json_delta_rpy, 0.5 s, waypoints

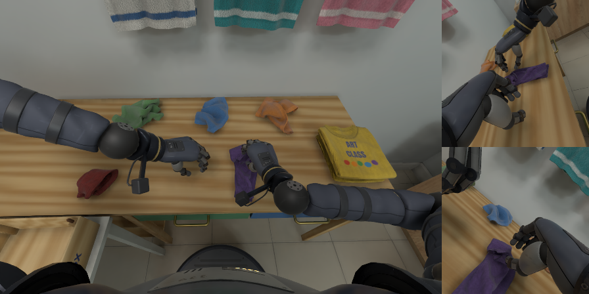R 440 -85 855, 48 15 -87, 84 23 50, 23, tips 15 28 124, 21 65 125, 4 66 126, -12 66 122, -28 68 109. L 373 76 893, 4 -13 -99, -35 93 -14, 26, tips 15 -26 124, 21 -67 125, 4 -68 125, -13 -68 122, -28 -70 109. Base. Head 0 54. Camera 123 0 1357, 58 0 -81, 0 -100 0

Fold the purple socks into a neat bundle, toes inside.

{"right": {"position": {"x": -13.9, "y": -0.2, "z": 9.2}, "rotation": {"roll": -2.7, "pitch": 7.3, "yaw": -3.2}, "grip": 0.25, "thumb": {"thumb_x": 0.0, "thumb_y": -0.5, "thumb_z": 0.3}, "index": {"index_x": 0.1, "index_y": 0.5, "index_z": -0.1}, "middle": {"middle_x": 0.0, "middle_y": 0.6, "middle_z": -0.4}, "ring": {"ring_x": 0.0, "ring_y": 0.1, "ring_z": 0.0}, "little": {"little_x": 0.1, "little_y": 0.1, "little_z": 0.0}}, "left": {"position": {"x": 0.1, "y": 0.1, "z": 0.0}, "rotation": {"roll": -0.6, "pitch": -0.2, "yaw": -0.4}, "thumb": {"thumb_x": -0.1, "thumb_y": 1.2, "thumb_z": -0.4}, "index": {"index_x": 0.4, "index_y": -0.5, "index_z": -0.1}, "middle": {"middle_x": 0.5, "middle_y": 0.5, "middle_z": -0.5}, "ring": {"ring_x": 0.0, "ring_y": 0.1, "ring_z": 0.5}, "little": {"little_x": -0.1, "little_y": 0.2, "little_z": 0.1}}}
